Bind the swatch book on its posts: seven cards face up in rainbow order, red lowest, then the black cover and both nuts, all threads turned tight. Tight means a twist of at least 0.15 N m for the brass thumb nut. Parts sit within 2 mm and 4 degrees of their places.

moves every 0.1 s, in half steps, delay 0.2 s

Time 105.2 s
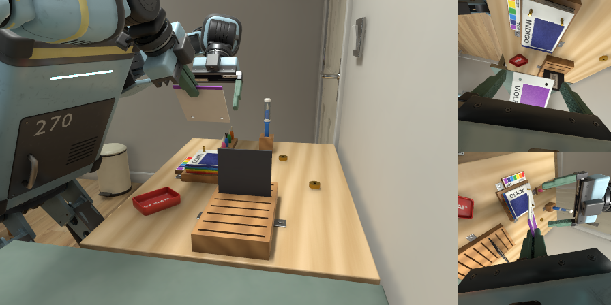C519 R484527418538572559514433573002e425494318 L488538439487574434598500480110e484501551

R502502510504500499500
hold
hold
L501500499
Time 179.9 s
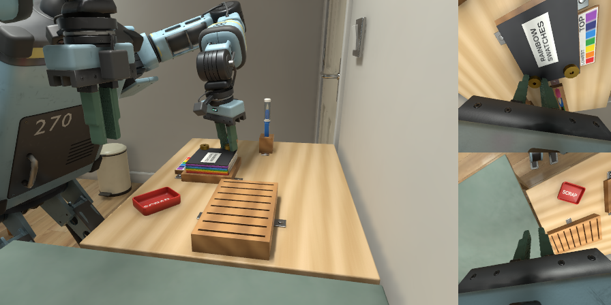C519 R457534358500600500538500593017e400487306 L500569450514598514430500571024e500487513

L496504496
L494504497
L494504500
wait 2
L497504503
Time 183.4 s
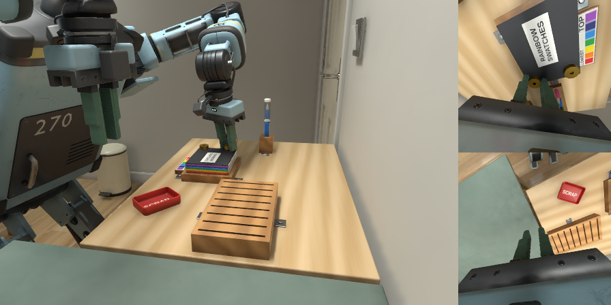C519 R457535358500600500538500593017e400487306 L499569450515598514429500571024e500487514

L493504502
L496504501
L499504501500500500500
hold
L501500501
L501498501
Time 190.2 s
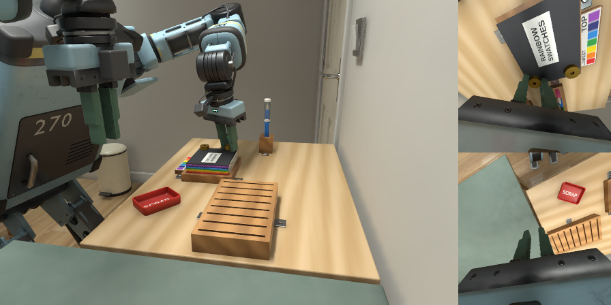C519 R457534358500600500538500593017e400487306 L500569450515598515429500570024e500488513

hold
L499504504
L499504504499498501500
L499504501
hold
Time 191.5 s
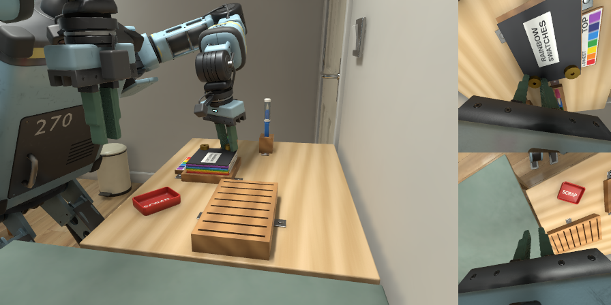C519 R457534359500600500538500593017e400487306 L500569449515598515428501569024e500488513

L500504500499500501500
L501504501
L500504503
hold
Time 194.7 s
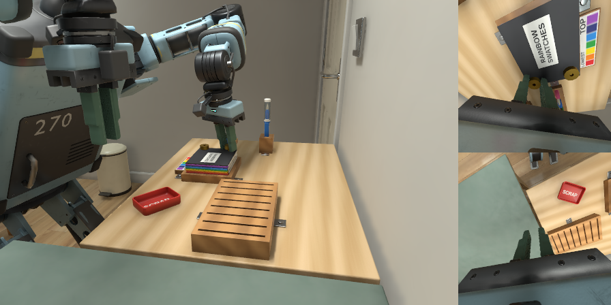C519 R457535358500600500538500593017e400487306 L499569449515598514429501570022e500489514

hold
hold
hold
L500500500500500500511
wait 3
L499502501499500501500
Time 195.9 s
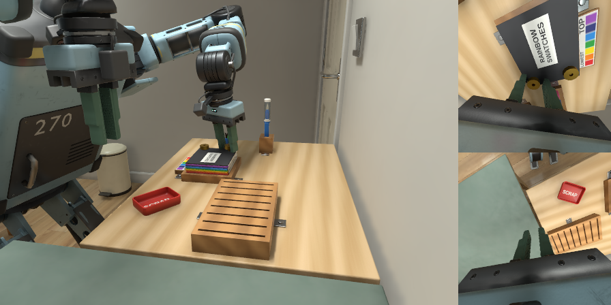C519 R457534358500600500538500593017e400487306 L499570450512599511429501570033e500490516

L500500500489500514500
L500500500490500510500
L500500500493500507500
L500500500494500506500
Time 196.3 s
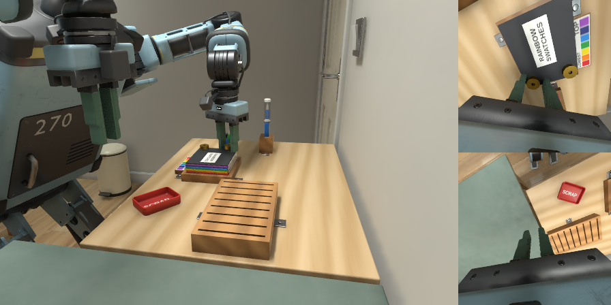C519 R457534358500600500538500593017e400487306 L499570450502600502428500570033e499493523

hold
hold
L500500500500500500478
hold
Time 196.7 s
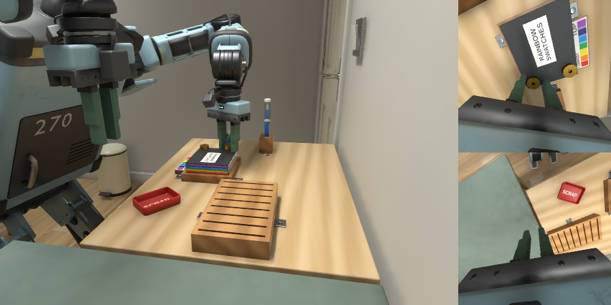C519 R457534358500600500538500593017e400487306 L499570450500600500428500570033e499494525

hold
hold
L497502500500502500500
L497502500500532500500
L499502501500572500500e500500497
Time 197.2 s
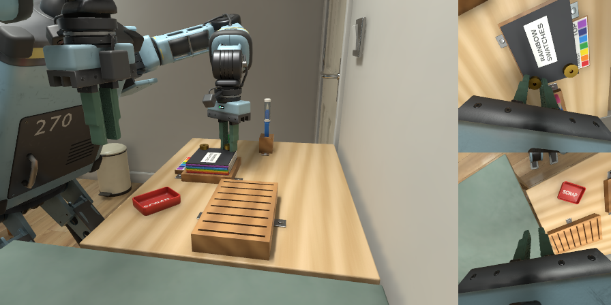C519 R457534358500600500538500593017e400487306 L499570450500600500429500570023e499494525

L499502501500596500500
L499502501501606499500
L499502501500610500500e501506501
L497502503500610500500
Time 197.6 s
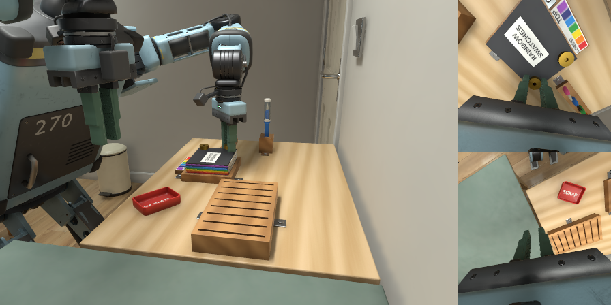C519 R457535358500600500538500593017e400487306 L499570450500600500476500597022e499495525

L497502503500608500500
L497502503500608500500e500506503
L497502503500608500500
L499502501500610500500e501506499
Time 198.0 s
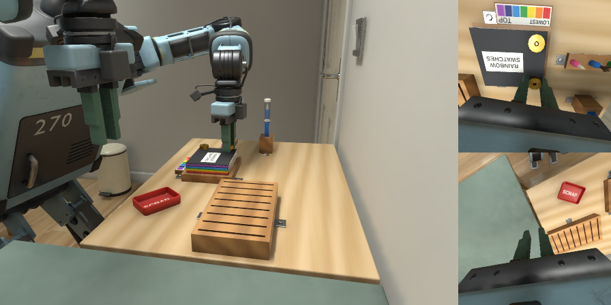C519 R457535358500600500538500593017e400487306 L499570450500600500555500584022e499497525

L499502501500610500500
L497502503500608500500e500504503
L497502503500608500500
L497502503500608500500e500506503
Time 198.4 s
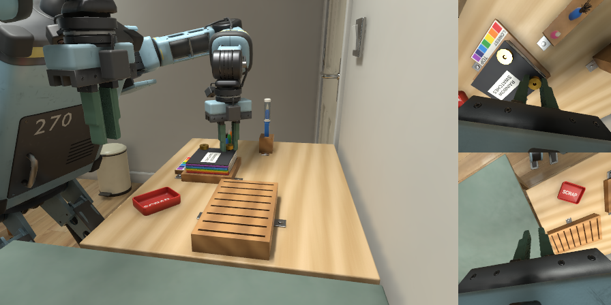C519 R457534358500600500538500593017e400487306 L499570450500600500599500516022e499498525

L499502501500608500500
L499502501500608500500e500502503
L499502501499610501500
L499502501500610500500
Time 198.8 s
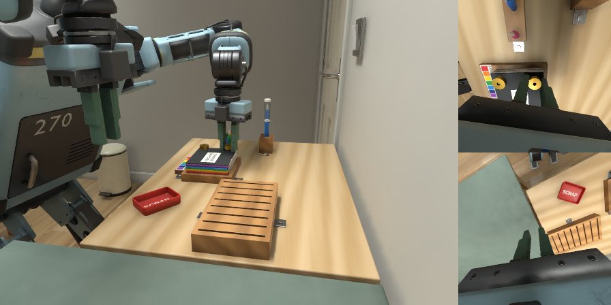C519 R457535358500600500538500593017e400487306 L499570450500600500573500432022e499499525

L499502501500608500500e500502503
L499502501500608500500
L499502501500608500500
L499502501499608501500e500506503
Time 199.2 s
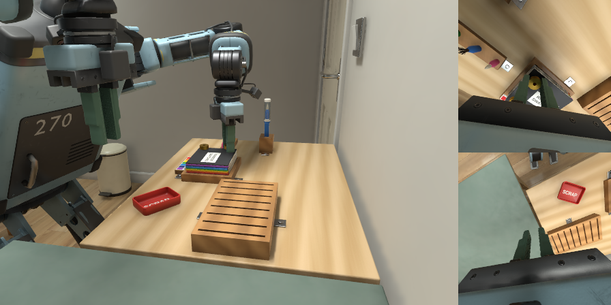C519 R457535358500600500538500593017e400487306 L499570450500600501509501400022e500500525

L499502501500608500500
L499502501500608500500e500504500
L499502501499604501500
L499502501500596500500e500504500
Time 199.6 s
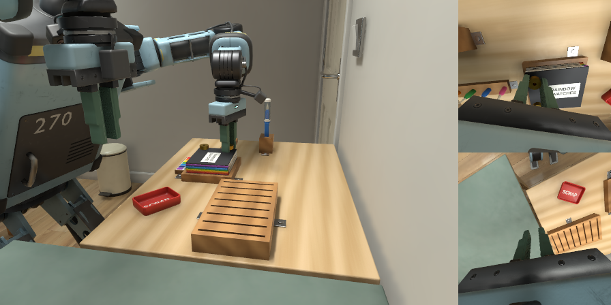C519 R457535358500600500538500593017e400487306 L499570450500600501433501426022e500501526

L499502501500564500500
hold
L499502501500504500500
hold
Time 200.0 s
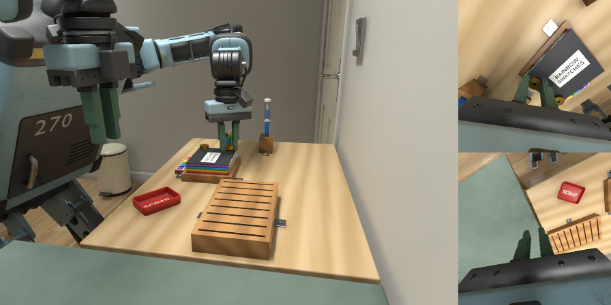C519 R457534358500600500538500593017e400487306 L499570450500600500403500474022e500502526

L500500500
hold
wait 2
L500500500500498500511
L499500501500488500500
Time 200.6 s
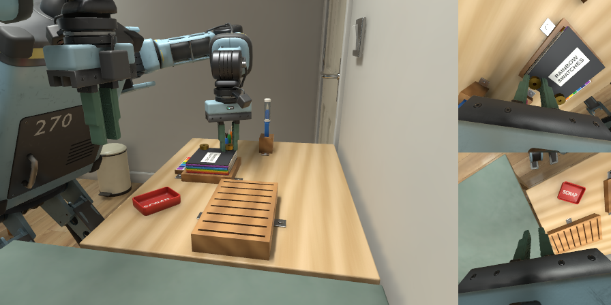C519 R457534358500600500538500593017e400487306 L499570450500600500403500475022e500502526

L499500501500474500500
L500500500500442500500
L500500500500412500500e500498500
L500500500500398500500
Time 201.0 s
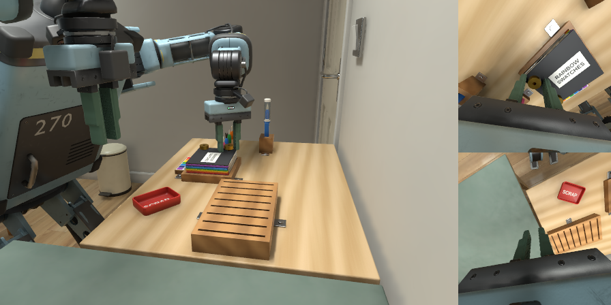C519 R457534358500600500538500593017e400487306 L499570450500600501412500453033e500502526

L500500500500396500500e499490499
L500502500500396500500
L500500500500396500500
L500500500500394500500e500496497
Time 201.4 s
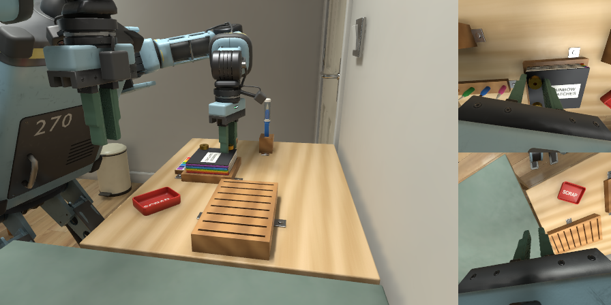C519 R457535358500600500538500593017e400488306 L499570450500600500471500404033e500501526

L500500500500394500500
L501500499500396500500e500496500
L500500500500396500500
L500500500500396500500e499490499
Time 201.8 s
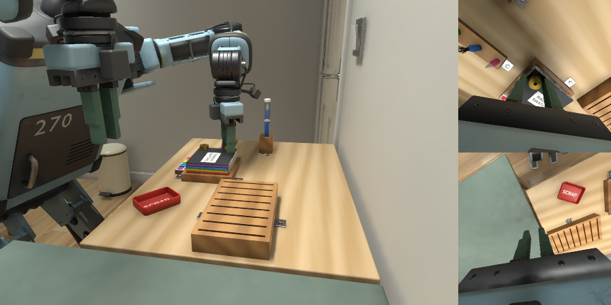C519 R457534358500600500538500593017e400487306 L499570450500600500548500413033e499500526

L500500500501396501500
L500500500501396501500
L500500500500396500500e500498500
L500500500500396500500
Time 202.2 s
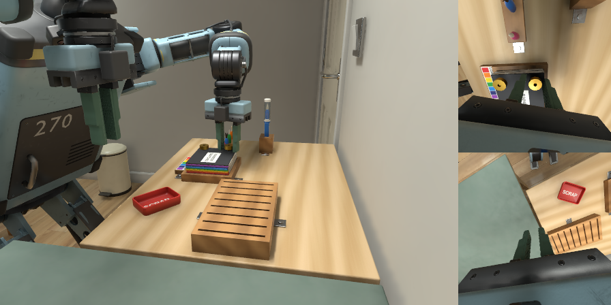C519 R457534358500600500538500593017e400488306 L499570450500600501599500483033e499499525

L500500500500396500500e499492499
L500502500500396500500
L500500500500394500500e499492499
L500500500500394500500
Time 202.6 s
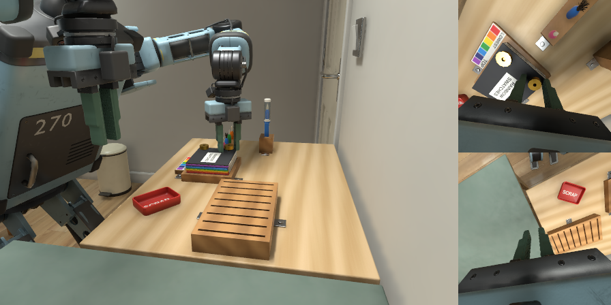C519 R457535358500600500538500593017e400488306 L499570450500600500587500550033e499498525

L500500500500396500500
L500500500500396500500e499492499
L500500500500396500500
L500500500500396500500
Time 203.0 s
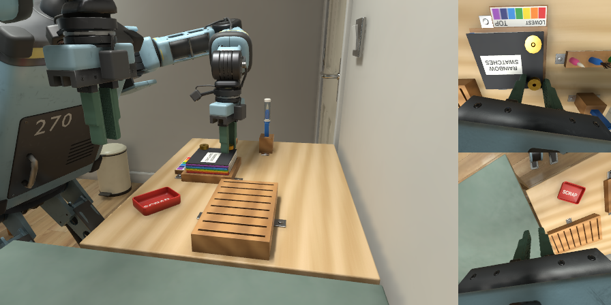C519 R457535358500600500538500593017e400487306 L499570450500600500524500597033e499497525

L500500500500396500500e499492499
L500500500500396500500
L500500500500400500500
L500500500500416500500e499492499
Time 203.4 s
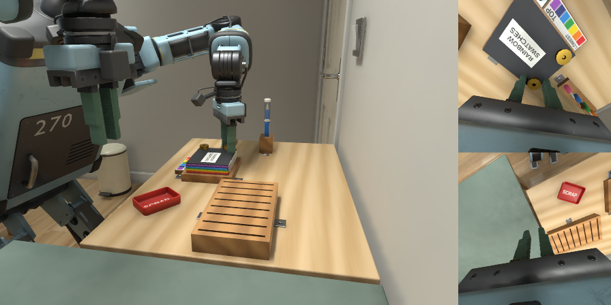C519 R457535358500600500538500593017e400488306 L499570450500600500448500585033e499495525

L500500500500436500500
L500500500500466500500
L500500500500490500500
hold
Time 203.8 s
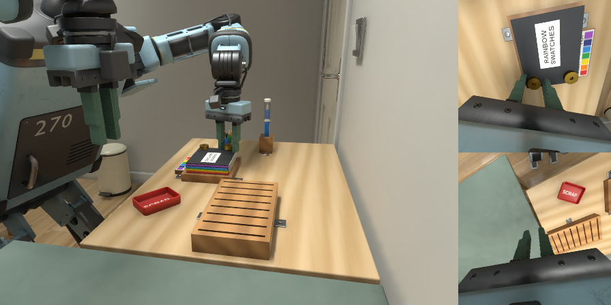C519 R457534358500600500538500593017e400488306 L499570450500600500414500551033e499494524

hold
L500500500500500500478
hold
hold
hold
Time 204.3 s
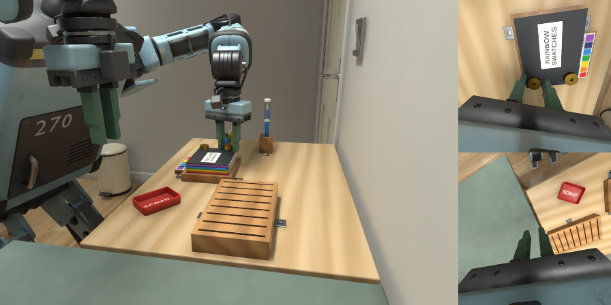C519 R457534358500600500538500593017e400488306 L499570450500600500414500551023e499494524

L497500500500506500500
L499500501500540500500
L499500501500576500500
L499500501500596500500e500502503
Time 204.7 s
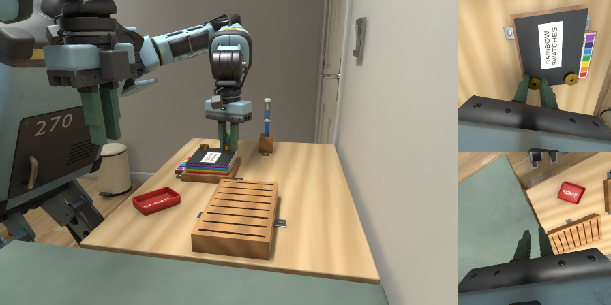C519 R457534358500600500538500593017e400488306 L499570450500600500417500555022e499495525

L499500501500604500500
L499500501500606500500
L499500501500606500500e500504503
L499500501500606500500
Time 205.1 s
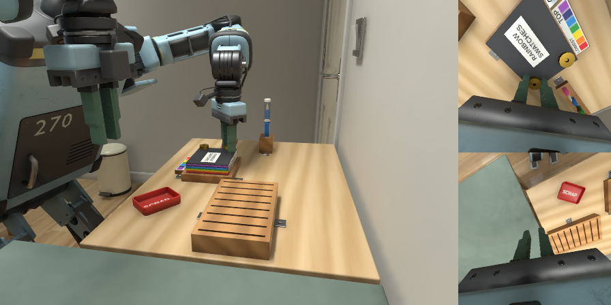C519 R457535358500600500538500593017e400487306 L499570450500600500474500597022e499496525

L499500501500606500500
L499500501500606500500e500502500
L499500501500606500500
L499500501500606500500
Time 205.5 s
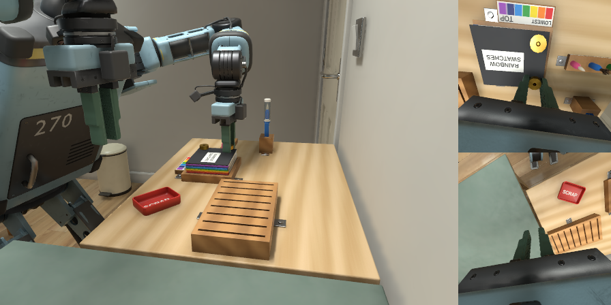C519 R457535358500600500538500593017e400487306 L499570450500600500551500586022e499497525

L499500501500606500500e500504503
L499500501500606500500
L499500501500606500500
L499500501500604500500e500504503
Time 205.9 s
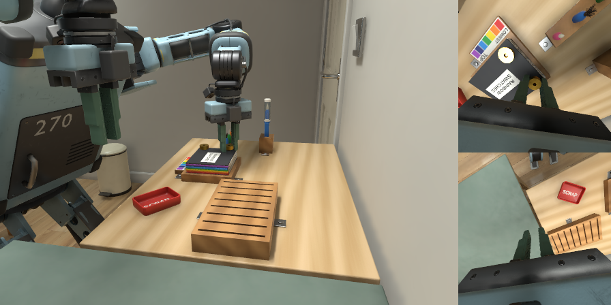C519 R457535358500600500538500593017e400487306 L499570450500600500597500523023e499498525

L499500501500604500500
L499500501500606500500
L499500501500606500500e500504503
L499500501500606500500
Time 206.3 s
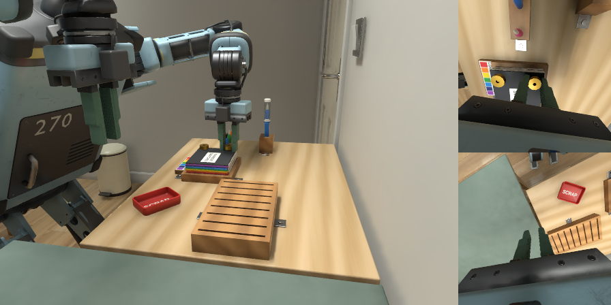C519 R457535358500600500538500593017e400487306 L499570450500600500585500447023e500500526

L499500501500606500500e500504500
L499500501500606500500
L499500501500606500500e500504500
L499502501500606500500
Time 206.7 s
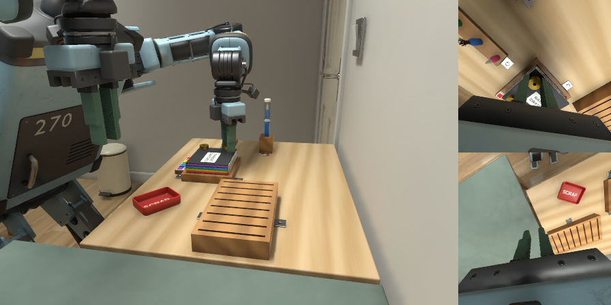C519 R457535358500600500538500593017e400487306 L499570450500600500511500401023e500501526

L499502501500606500500e500502500
L499502501500604500500
L499502501500604500500e500502500
L499502501500600500500
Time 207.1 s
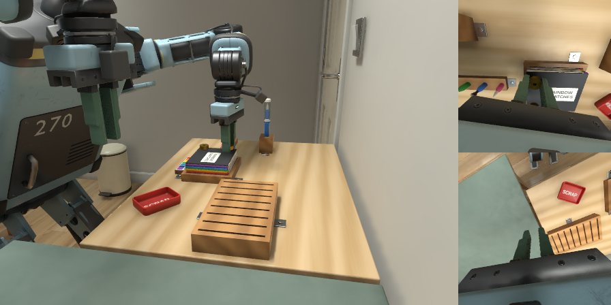C519 R457534358500600500538500593017e400487306 L499570450500600500444500417023e500501526

L499502501500590500500
L499502501500556500500
hold
hold
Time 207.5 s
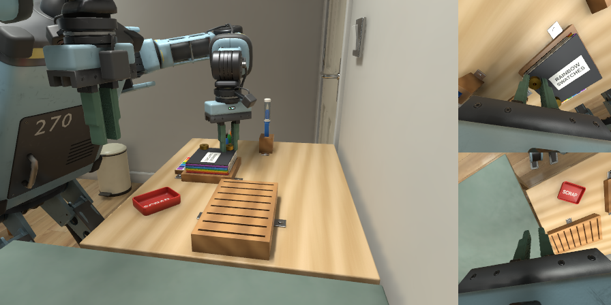C519 R457535358500600500538500593017e400487306 L499570450500600500403500474023e500502526

hold
L499502501500490500511
L499502501500472500500e499492499
L499502501500440500500
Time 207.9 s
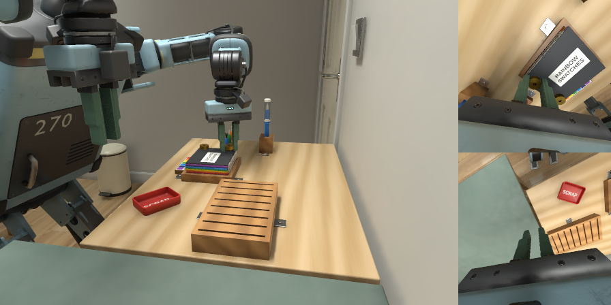C519 R457535358500600500538500593017e400487306 L499570450500600500404500473025e500502526

L499502499500410500500
L501502499500396500500e500494500
L500502500500396500500
L499502501500396500500
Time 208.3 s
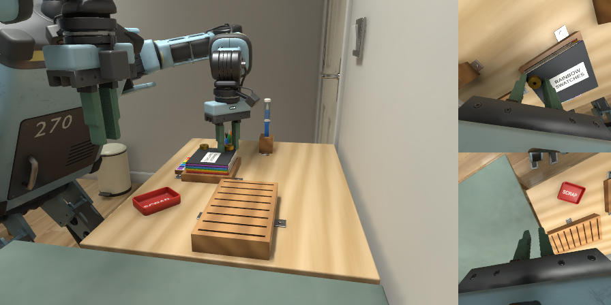C519 R457534358500600500538500593017e400488306 L499570450500600500436500423033e500501526

L499502501501396501500e500494500
L500502500500394500500
L503502500500394500500
L503502500500396500500e500498500
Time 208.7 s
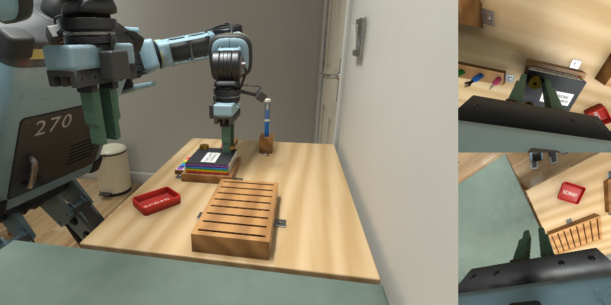C519 R457534358500600500538500593017e400487306 L499570450500600500510500401034e500500526

L500502500500396500500
L499502499500394500500e500494494
L499502499500394500500
L499502499500396500500e500496497
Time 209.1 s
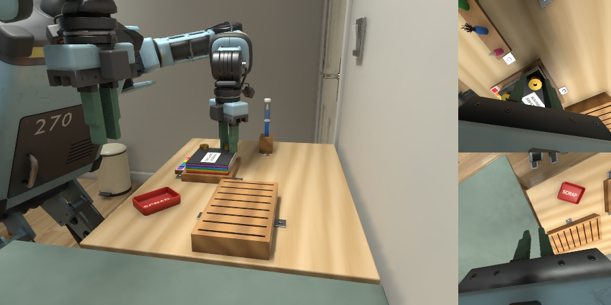C519 R457535358500600500538500593017e400487306 L499570450500600500578500438033e499499526

L500502500500396500500
L500502500500394500500e500496497
L501502499499394501500
L501502499500396500500e500494497
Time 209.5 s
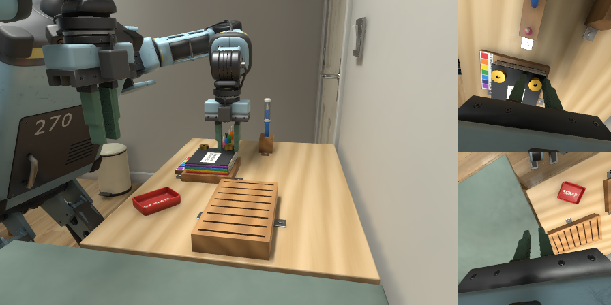C519 R457534358500600500538500593017e400487306 L499570450500600501600500502033e499499525

L501502501501396501500
L499502501501396501500e499490499
L499502501500394500500
L497502503500394500500
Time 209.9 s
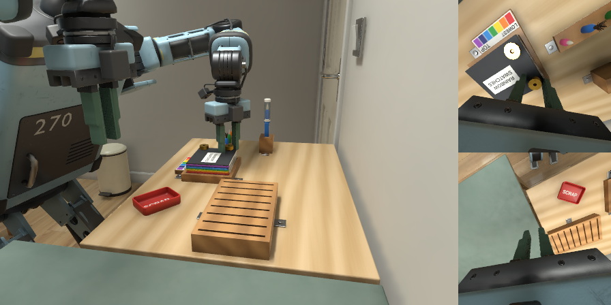C519 R457535358500600500538500593017e400488306 L499570450500600500568500573033e499497525

L500502503500396500500e499492501
L500502500500396500500
L501502499500394500500
L499502499499394501500e499494499
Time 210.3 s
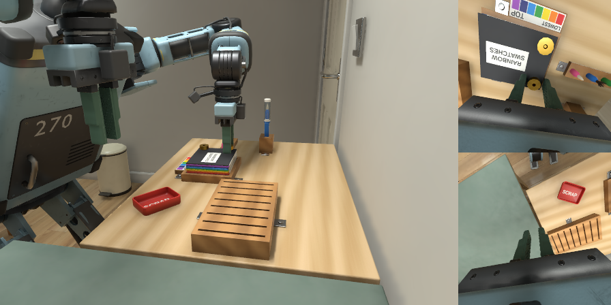C519 R457534358500600500538500593017e400487306 L499570450500600500495500600034e499496525

L500502500500398500500
L497502500501416501500
L499502499500438500500
L501502501500466500500
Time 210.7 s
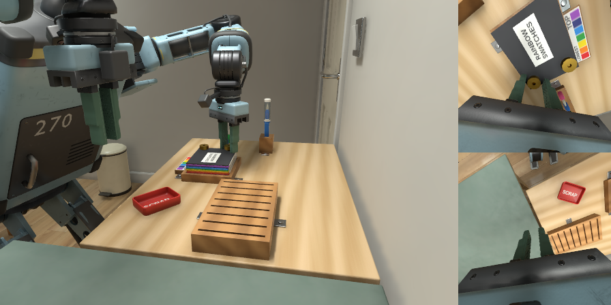C519 R457534358500600500538500593017e400488306 L499570450500600501423499564033e499495524

L501502501500488500500
hold
hold
L501502501500502500478
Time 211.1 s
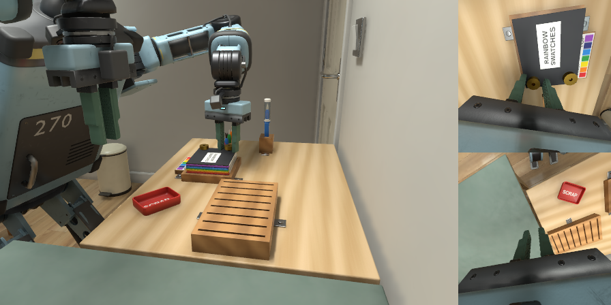C519 R457534358500600500538500593017e400487306 L499570450500600500414500550033e499495524

hold
hold
hold
L499502501501508501500
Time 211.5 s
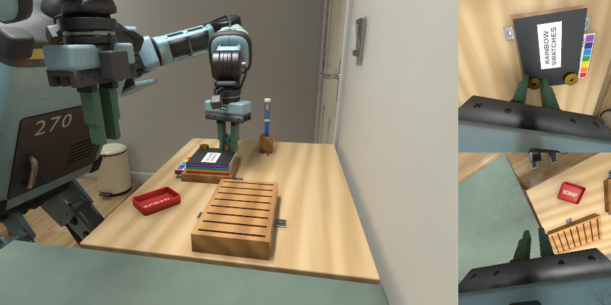C519 R457535358500600500538500593017e400487306 L499570450500600500414500551023e499495525

L499502501500540500500e500498500
L499502501500576500500
L499502501500596500500
L499502501500604500500e500504503
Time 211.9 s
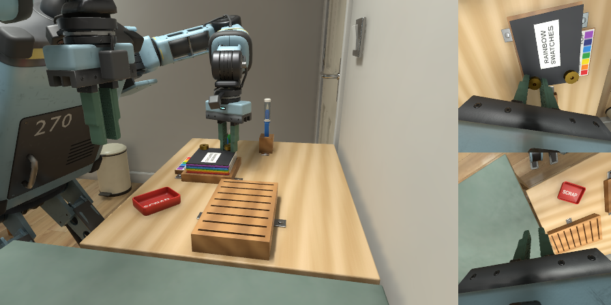C519 R457534358500600500538500593017e400487306 L499570450500600500426500567023e499495524

L499502501500608500500
L499502501500608500500
L499502501500608500500e500504503
L499502501500608500500
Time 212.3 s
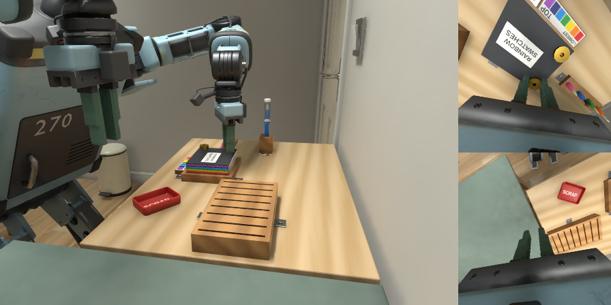C519 R457535358500600500538500593017e400487306 L499570450500600500494500600023e499497525

L499502501500608500500
L499502501500606500500e500502503
L499502501500606500500
L499502501500608500500
